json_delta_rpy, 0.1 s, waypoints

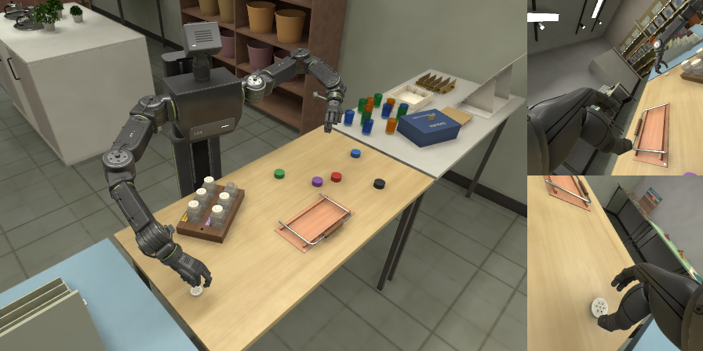R 662 -296 55, -1 1 -100, 67 74 0, 51, tips 13 8 104, 20 71 105, 5 71 105, -8 33 56, -18 33 50. L 401 358 252, 38 -32 -86, -66 55 -50, 49, tips 13 -8 105, 20 -70 105, 5 -70 105, -8 -34 55, -17 -32 50. Base. Camera 1330 -464 970, -68 40 -61, 49 87 2

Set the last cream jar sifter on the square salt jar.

{"right": {"position": {"x": 2.4, "y": -0.9, "z": -4.1}, "rotation": {"roll": -0.4, "pitch": -0.4, "yaw": 0.0}, "thumb": {"thumb_x": 0.0, "thumb_y": -0.2, "thumb_z": 0.0}, "index": {"index_x": 0.0, "index_y": 0.2, "index_z": 0.0}, "middle": {"middle_x": 0.0, "middle_y": 0.2, "middle_z": 0.0}, "ring": {"ring_x": 0.0, "ring_y": -0.1, "ring_z": 0.0}, "little": {"little_x": 0.1, "little_y": 0.0, "little_z": 0.0}}, "left": {"position": {"x": -0.4, "y": 0.2, "z": 0.1}, "thumb": {"thumb_x": 0.1, "thumb_y": 0.7, "thumb_z": 0.0}, "index": {"index_x": -0.2, "index_y": 0.7, "index_z": 0.0}, "middle": {"middle_x": 0.0, "middle_y": -0.6, "middle_z": 0.0}, "little": {"little_x": 0.2, "little_y": 0.0, "little_z": 0.1}}, "base": {"forward": -0.1, "left": 0.2, "turn_left": 0.0}}
